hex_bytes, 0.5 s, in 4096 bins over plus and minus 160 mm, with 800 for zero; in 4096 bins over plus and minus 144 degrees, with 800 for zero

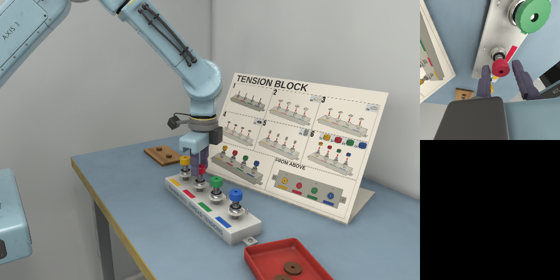R -15 334 761, -1 100 0, -43 -1 -90, 36. Camera 427, 0 34 94, 100 0 0

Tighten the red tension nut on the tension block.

73A8808037FF7FF48880F
